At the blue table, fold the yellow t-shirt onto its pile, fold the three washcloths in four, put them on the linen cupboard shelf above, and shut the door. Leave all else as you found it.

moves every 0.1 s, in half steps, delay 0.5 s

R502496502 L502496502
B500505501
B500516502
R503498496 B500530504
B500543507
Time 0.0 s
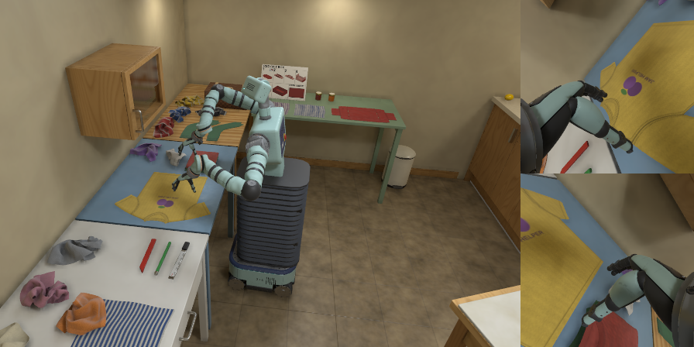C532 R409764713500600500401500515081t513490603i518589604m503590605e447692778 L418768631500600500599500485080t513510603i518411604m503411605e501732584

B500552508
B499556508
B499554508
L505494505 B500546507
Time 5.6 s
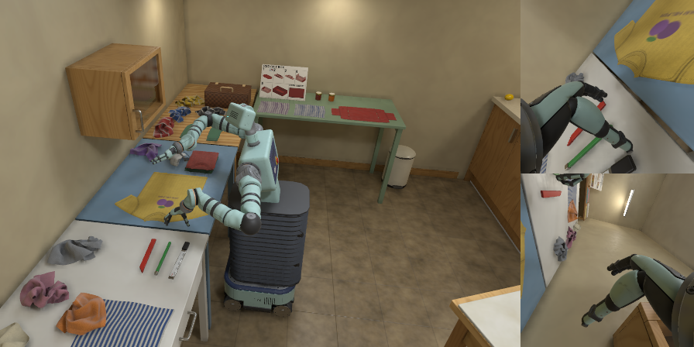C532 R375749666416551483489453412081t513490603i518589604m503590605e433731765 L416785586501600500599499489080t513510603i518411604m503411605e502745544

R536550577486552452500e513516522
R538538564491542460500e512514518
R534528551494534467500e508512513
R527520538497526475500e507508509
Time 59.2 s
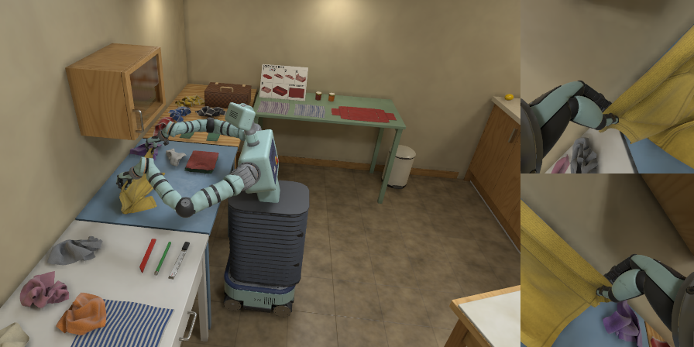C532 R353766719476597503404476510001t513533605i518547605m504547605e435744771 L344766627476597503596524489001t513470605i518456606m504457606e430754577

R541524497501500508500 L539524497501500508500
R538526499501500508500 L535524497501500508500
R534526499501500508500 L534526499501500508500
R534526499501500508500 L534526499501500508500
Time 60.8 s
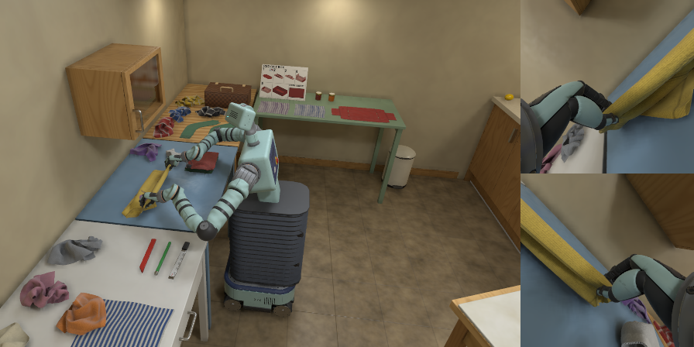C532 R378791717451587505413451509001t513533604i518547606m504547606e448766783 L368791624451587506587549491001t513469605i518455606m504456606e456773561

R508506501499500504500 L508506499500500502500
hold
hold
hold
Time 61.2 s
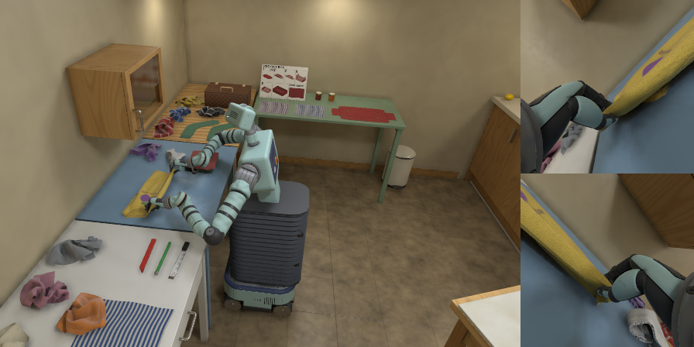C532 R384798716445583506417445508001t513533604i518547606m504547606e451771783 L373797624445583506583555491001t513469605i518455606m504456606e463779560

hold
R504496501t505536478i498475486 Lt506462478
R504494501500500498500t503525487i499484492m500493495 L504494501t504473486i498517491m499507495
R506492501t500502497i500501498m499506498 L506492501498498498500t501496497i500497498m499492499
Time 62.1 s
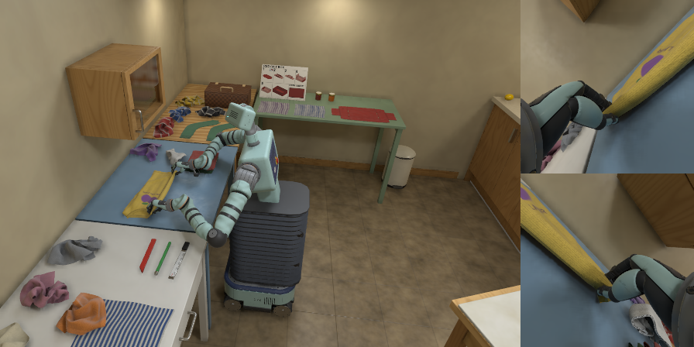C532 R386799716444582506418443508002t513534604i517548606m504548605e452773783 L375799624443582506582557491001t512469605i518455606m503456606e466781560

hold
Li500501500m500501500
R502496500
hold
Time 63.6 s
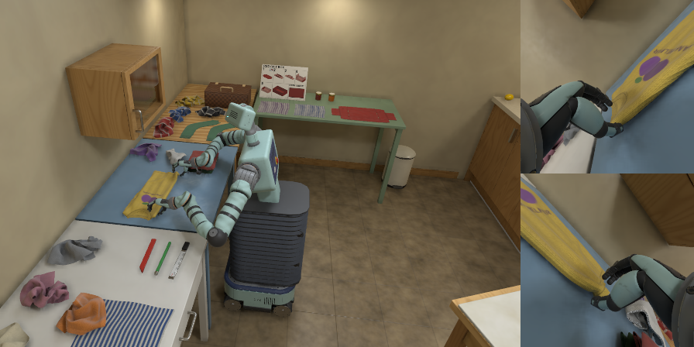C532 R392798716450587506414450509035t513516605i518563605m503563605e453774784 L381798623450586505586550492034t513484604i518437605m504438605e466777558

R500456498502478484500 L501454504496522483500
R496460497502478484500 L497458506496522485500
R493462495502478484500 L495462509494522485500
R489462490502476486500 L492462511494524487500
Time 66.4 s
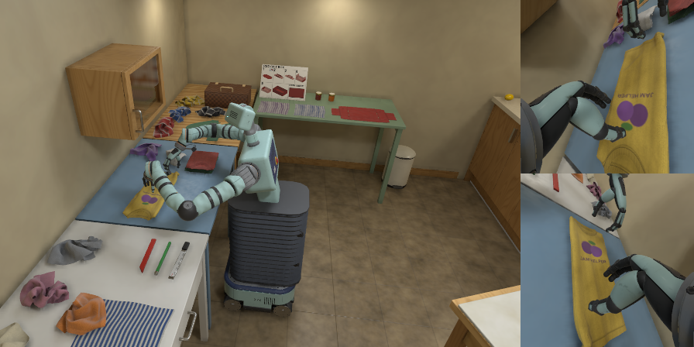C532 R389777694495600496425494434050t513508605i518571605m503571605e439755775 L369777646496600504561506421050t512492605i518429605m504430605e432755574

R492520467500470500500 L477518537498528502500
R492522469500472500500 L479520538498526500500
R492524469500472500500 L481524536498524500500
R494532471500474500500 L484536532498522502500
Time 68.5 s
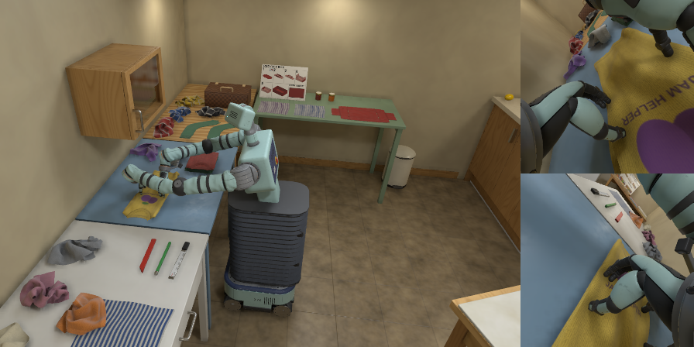C532 R382801670500600496485497401050t513508605i518571605m503571605e433768747 L350801673500600502503502400050t512492605i518429605m504430605e417757623

hold
hold
R502500500 L506500499
R502504500 L506502499
R502504500
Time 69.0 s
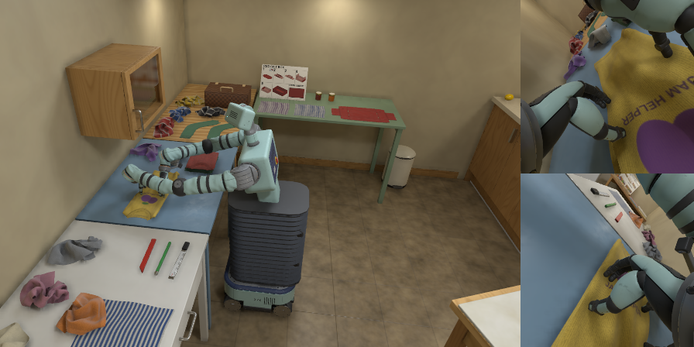C532 R382801670500600496485497401050t513508605i518571605m503571605e433767746 L350800673500600502503502400050t512492605i518429605m504430605e417758622

R504504501 L504500501
R504504501
L506500501
hold
R502504500
L504500499
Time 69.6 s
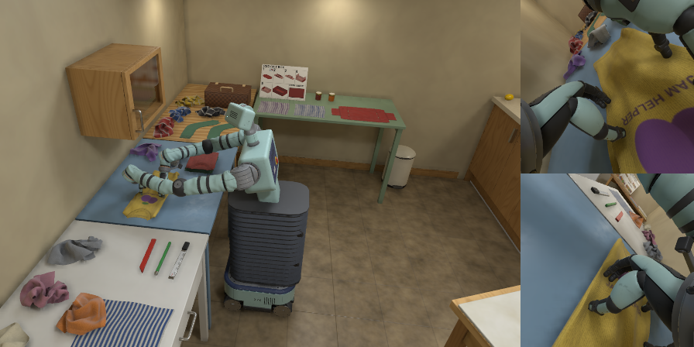C532 R381802670500600497485497401050t513508605i518571605m503571605e433768746 L350801673500600502503502400050t512492605i518429605m504430605e417758622

hold
hold
Rm500500501 Lt501500500
Rt501503500i500497500m500498500 Lt501496500i500503500m500503500
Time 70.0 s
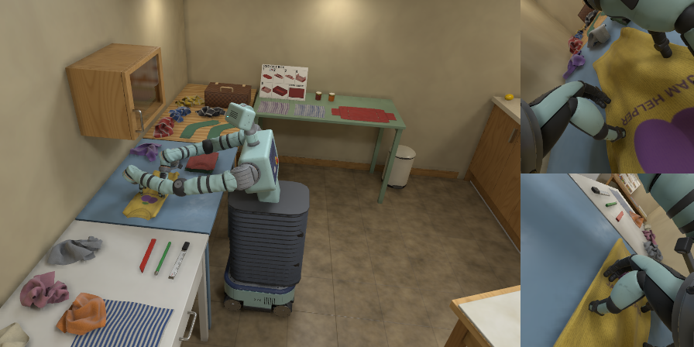C532 R382802669500600497485497401050t512508604i518571605m503571605e433768746 L351802673500600502503502400050t512492604i518429605m504430605e417758622

Rt501505500i500495500m500495500 Lt500494500i500505500m500505500
Ri500495500m500495500 L504500501
Rt500505500i500495500m500495500 Lt500495500i500505500m500505500
Rt500505500i500495500m500495500 Lt500496500i500505500m500505500
Ri500495500m500495500 Lt500496500i500505500m500505500
Rt501500500i500495500m500495500 Lt500496500i500505500m500505500
Ri500495500m500495500 L504502499t500496500i500505500m500505500
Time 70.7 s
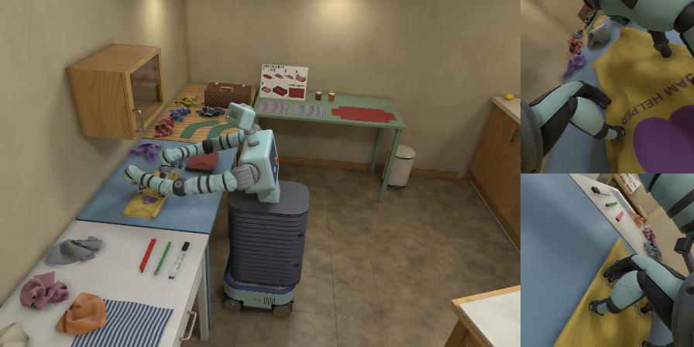C532 R382802670500600497485497401047t512508604i518568605m503568605e433768746 L351802673500600502503502400044t512489604i518432605m504433605e417758622

Ri500495500m500495500 Lt500495500i500505500m500505500
R502506502i500495500m500495500 Li500506500m500505500
Ri500495500m500495500 Lt500495500i500506500m500505500
R502504502i500495500m500495500 Lt500495500i500506500m500505500
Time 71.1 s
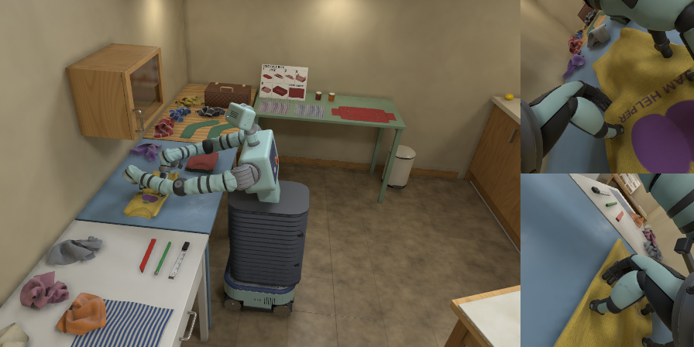C532 R382802670500600497485497401040t512510604i518562605m503562605e433768746 L351802673500600502503502400036t512487605i518437605m504439605e417758623

Ri500495500m500495500 Lt500494500i500507500m500505500
Ri500495500m500495500 Lt500494500i500507500m500505500
Ri500495500m500495500 L504500501t500494500i500508499m500505500
Ri500494500m500495500 Lt500493500i500508499m500505500
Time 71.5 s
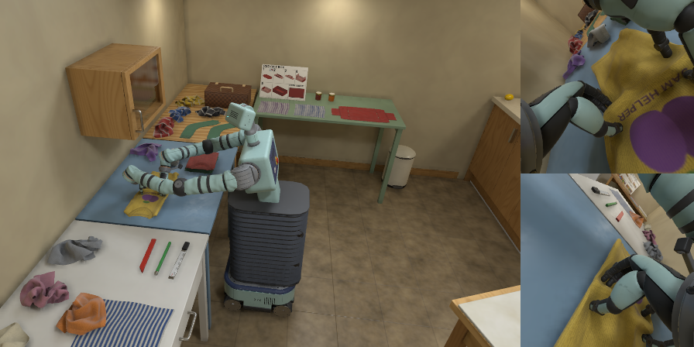C532 R382802669500600497485497401035t512509604i518557605m503557605e433768746 L351802673499600502503502400027t512483605i518442606m504445605e417758623

Ri500494500m500495500 Lt500493499i500508499m500505500
R502506502i500494500m500495500 L504502499t500492500i500507500m500505500
Ri500494499m500494499 Lt500492499i500507499m500506500
Ri500493499m500494500 Lt500497499i500508498m500506499
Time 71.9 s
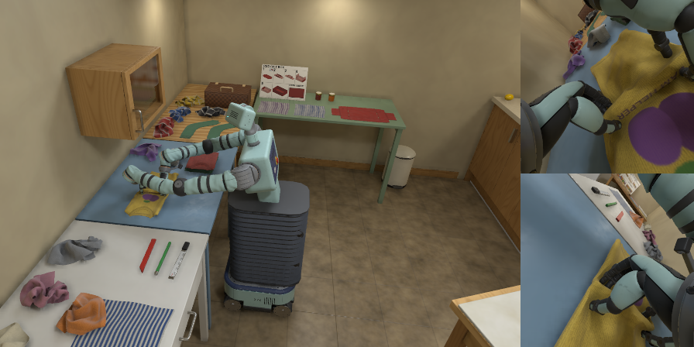C532 R382802669500600497485497401030t512509604i518552606m503551605e433768746 L351802673500600502503502400017t512479605i518448606m504451605e417758623

R502504502i500494499m500495500 Lt501489497i499508497m500503498
Rm500495500 Lt503474490i498517493m501507495
R502506502t501519498i499492497m501496497 Lt505462481i497524487m501511493
Rt503534492i498485492m501491495 L504500501t506459477i497526485m501513492
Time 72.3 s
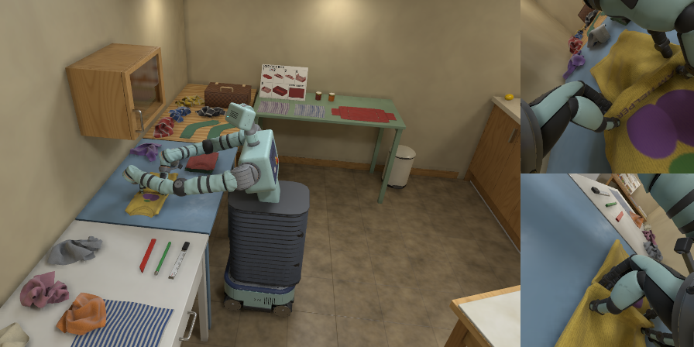C532 R382802669500600497485497401024t512509604i518545606m503546606e433768746 L351802673499600502503502400007t512474606i518454606m504456606e417758623

Rt505544483i497479486m501488492
Rt505537484i497480486m501488494 L504502501i497525485
Rt505537484 Lt506460477m502514492
hold
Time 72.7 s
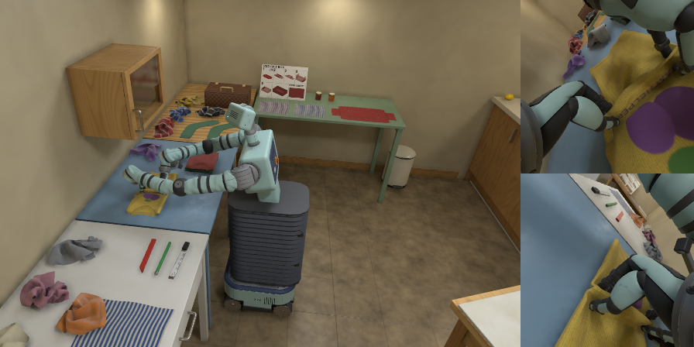C532 R382802669500600497485497401017t512509604i518538604m503540605e433768746 L351802673500600502503502400002t512473605i517458605m504458605e417758623

R502504500t505538483
Rt505539482 Lt506459477
hold
Li496526484
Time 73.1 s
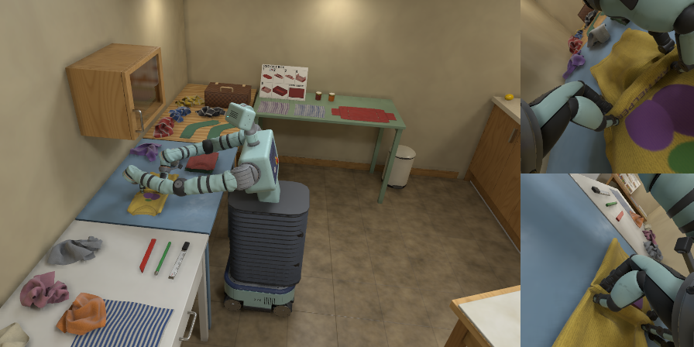C532 R382802670500600497485497401003t513520604i517535603m504537604e433768746 L351802673500600502503502400001t512472605i518458605m503458605e417758623

Lm502515491
hold
hold
R502504500500500500500
hold
hold
hold
L504500499
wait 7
R502502500 L504498499
R502496500498500500500 L504492499502500500500
R504486501 L504484499506502501500
R504476501498500500500 L506474499510502499500
R506464501496500501500 L508462497512500500500
R508456501496500501500 L508454497516500500500
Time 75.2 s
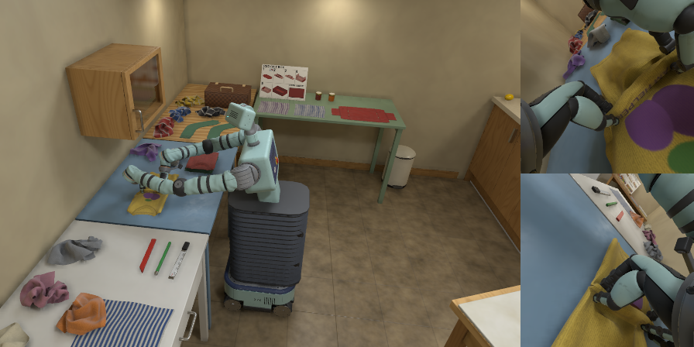C532 R382802670499600497485497401003t513521604i517536603m504537604e433768746 L351802673499600502503502400001t512472605i518458605m503458606e417758622

R508450501496500499500 L510450497518502500500
R508446501494500499500 L511446495520500501500
R508444501494500501500 L508444497520500501500
R508444501494500501500 L510442497520500501500
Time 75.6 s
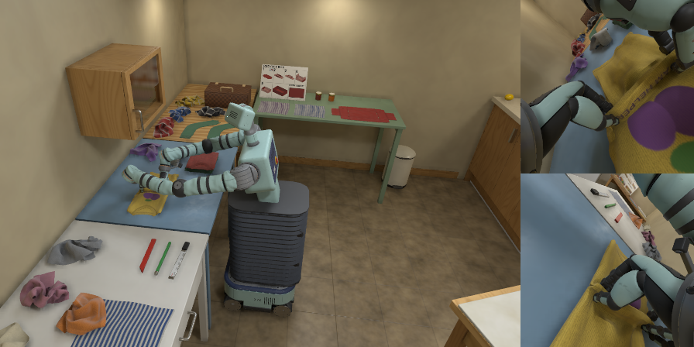C532 R382800670500600496485496401003t513521604i517536603m504537605e433767747 L351799673500600506502506400001t512472605i518458605m503458606e417758621

R510442501494500501500 L512444498522500499500
R512444502494500501500 L513446496522500499500
R514446500494500501500 L515448496520500501500
R516446498494500499500 L517448496516500500500
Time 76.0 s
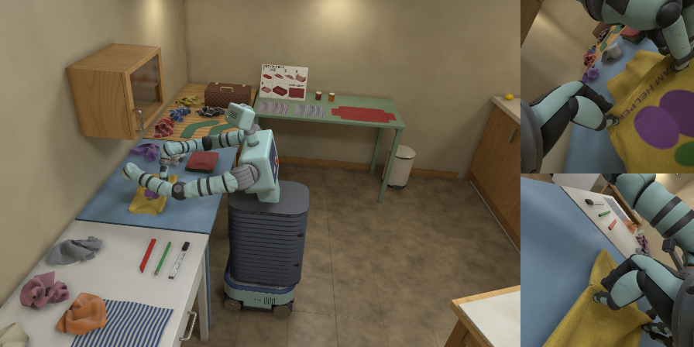C532 R383790669499600492485492401003t513522604i517536603m504537605e432763749 L352789673499598519502519402001t512471605i518458605m503458606e417759614

R520446499494500499500 L521448497514500500500
R524448499494500501500 L525448497514500500500
R531448498494500501500 L531448496514502502500
R534450499494500499500 L535450495512502502500
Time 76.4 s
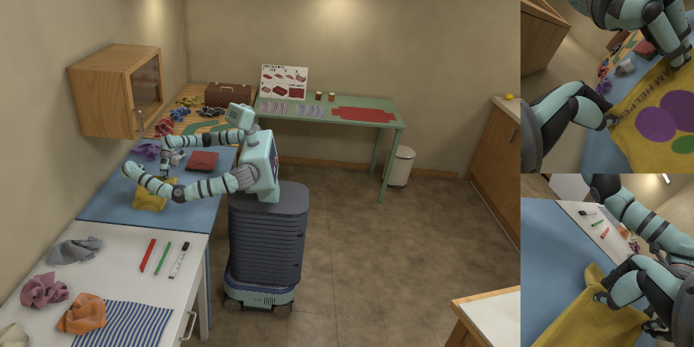C532 R384778669498599488485488402003t513522604i517537603m504537605e431758751 L353777672499594535502535406001t512471605i518458605m503457606e418759610

R537456497494500499500 L537454495512500500500
R537460497494500501500 L537460495510500499500
R539464497 L539464495e509498475
R541466497496498499500i496478485 L541468495e508492473
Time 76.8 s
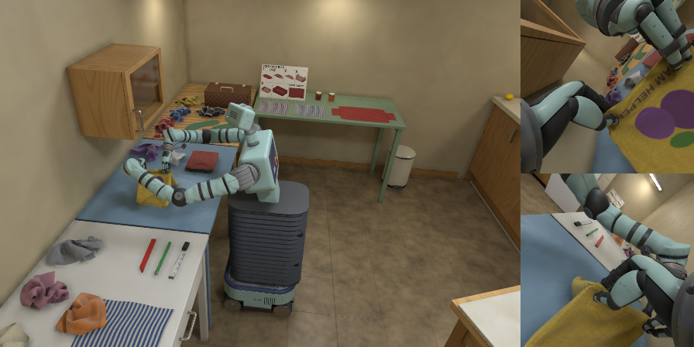C532 R388766669497599484485483403003t513522604i517537604m503537605e430754754 L357765672499589545503545411001t512471605i518458606m503457606e419760604

R545470498 L545468498496502499500
R549472498496500499500 L546470500494500499500
R550472501t505538481 L550472501496500499500
R552476501498500500500m502487491 L553476499496502499500
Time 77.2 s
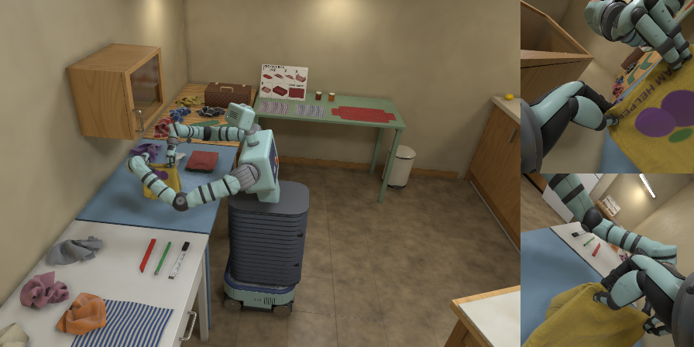C532 R395757668497598479485479403003t513522604i517537604m503538605e430750757 L365756671498585553502553415001t512471605i518458606m503457607e422762598

R550480501496500499500 L550480501496502499500
R546484500 L546484500496500499500
R538488501498498500500 L538488501496500499500
R530490500 L532490502
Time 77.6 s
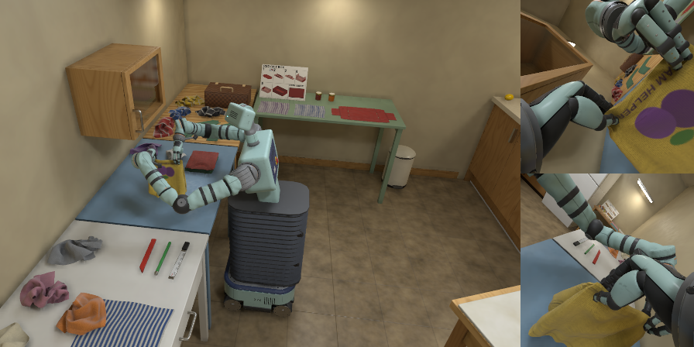C532 R405750667497597477485477404003t513522604i518537604m503538605e431747759 L374749670498586551502551414001t512471605i518458606m503457607e424760591

R522492501498500500500 L522492501
R514496502 L514494500498502498500
R508496501
L504498503500500500500
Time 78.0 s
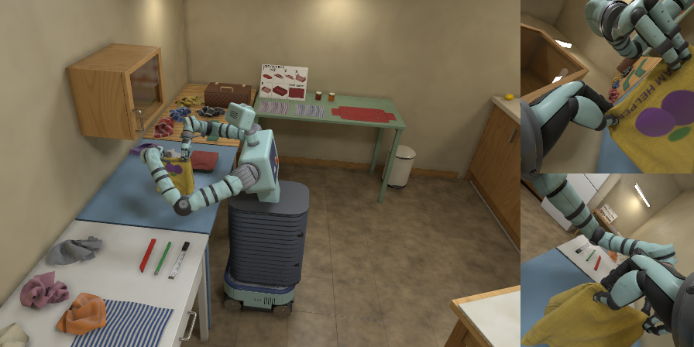C532 R415746667496597475485475404003t513522604i518537604m503538605e432745763 L385745669498588548502548412001t512471605i518458606m503457607e426758585

hold
R502498502
hold
hold
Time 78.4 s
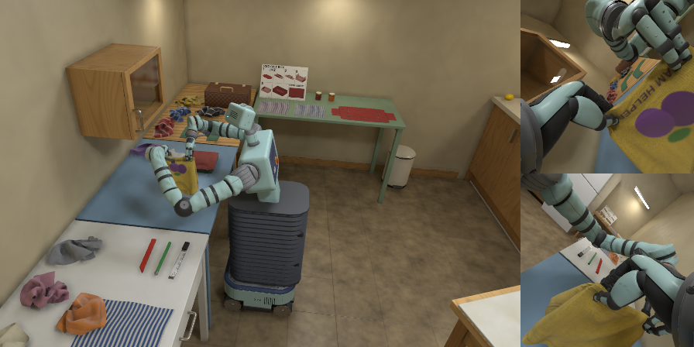C532 R420745667496596474485474405003t513522604i518537604m503538605e432744764 L389744669499588547502547412001t512471605i518458606m503457607e427757583

L500498502
hold
hold
hold
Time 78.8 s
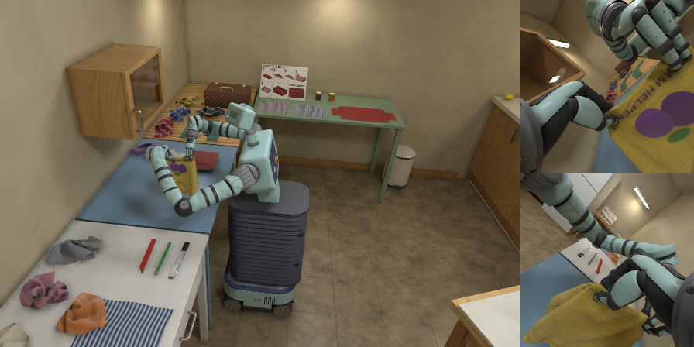C532 R420745667497596474485474405003t513522604i518537604m503538605e432744764 L390744669499588547502547412001t512471605i518458606m503457607e427758583

hold
R504498503
hold
hold
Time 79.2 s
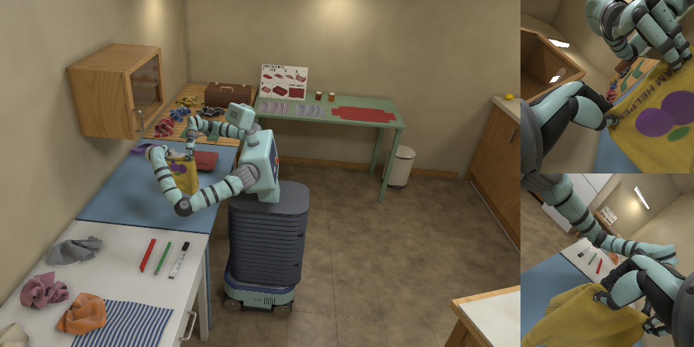C532 R420745667497596474485474405003t513522604i518537604m503538605e432744764 L389745669499588547502547412001t512471605i518458606m503457607e427758583

hold
hold
hold
hold
hold
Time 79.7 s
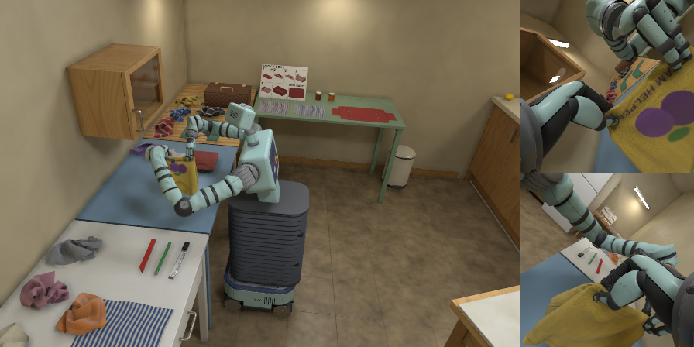C532 R420745667497596474485474405003t513522604i518537604m503538605e432744764 L389745669499588547502547412001t512471605i518458606m503457607e427758583

hold
hold
hold
hold
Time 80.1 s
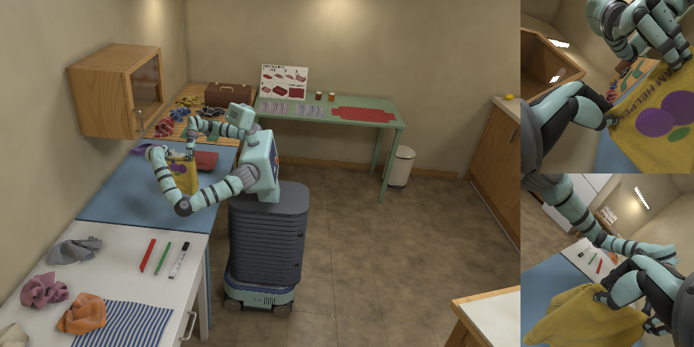C532 R420745667497596474485474405003t513522604i518537604m503538605e432744764 L389745669499588547502547412001t512471605i518458606m503457607e427758583

B500499500
B500492500
B499479500
B498464501
B498453501
B497446501
B497441500
B497441500
B497446501
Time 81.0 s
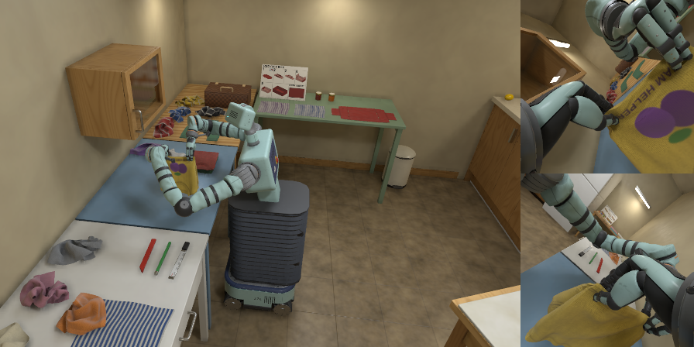C532 R421746669497597475485475404003t513522604i518537604m503538605e433744768 L389745672499588547502547412001t512471605i518458606m503457607e428758588

B498453501
B499463500
B499477500
B499491500
